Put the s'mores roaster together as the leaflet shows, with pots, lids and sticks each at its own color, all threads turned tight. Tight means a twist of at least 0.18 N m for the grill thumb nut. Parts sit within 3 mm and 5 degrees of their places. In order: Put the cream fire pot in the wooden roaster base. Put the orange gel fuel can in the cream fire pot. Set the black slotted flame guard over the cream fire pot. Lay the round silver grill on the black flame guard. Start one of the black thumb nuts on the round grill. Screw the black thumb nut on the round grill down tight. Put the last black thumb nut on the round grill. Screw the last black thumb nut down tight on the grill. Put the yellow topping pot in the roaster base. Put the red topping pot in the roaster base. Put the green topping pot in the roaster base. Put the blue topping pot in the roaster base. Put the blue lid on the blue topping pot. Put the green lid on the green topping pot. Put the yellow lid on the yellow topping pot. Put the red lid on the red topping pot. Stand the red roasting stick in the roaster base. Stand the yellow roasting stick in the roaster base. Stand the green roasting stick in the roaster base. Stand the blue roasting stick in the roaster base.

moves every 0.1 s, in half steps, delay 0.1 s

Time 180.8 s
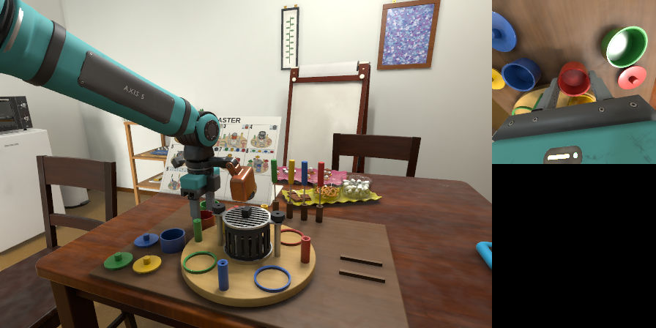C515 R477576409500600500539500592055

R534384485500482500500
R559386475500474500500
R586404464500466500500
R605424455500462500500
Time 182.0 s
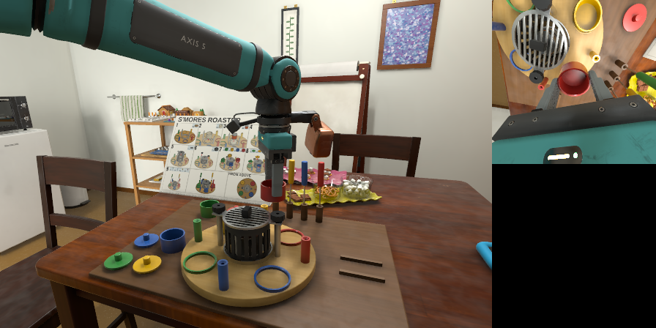C515 R523556390499600500481500598055

R538596483500478498500
R517578492
R504546496
R498522498
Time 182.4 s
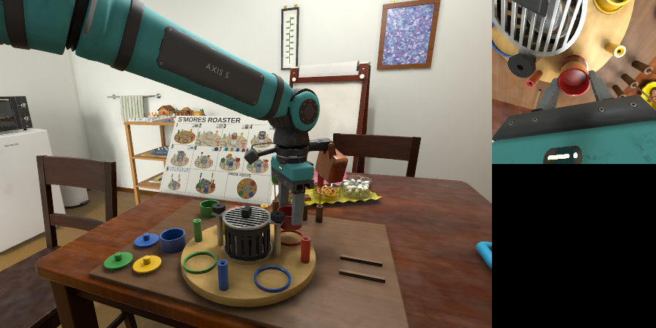C515 R528569388500600500471500596055

hold
hold
R498498500
hold
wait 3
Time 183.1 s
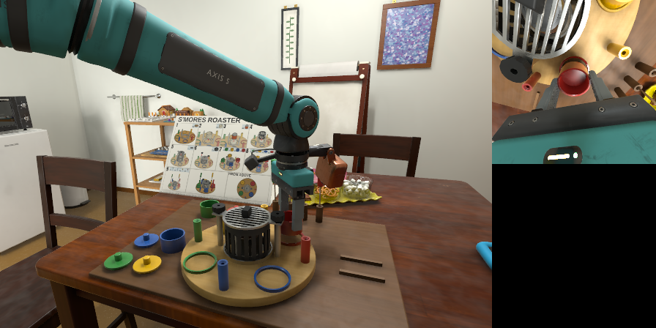C515 R528571388500600500471500596055

R498496500
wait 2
R498504500
R498512502
R498518500
R496520500
R496520500
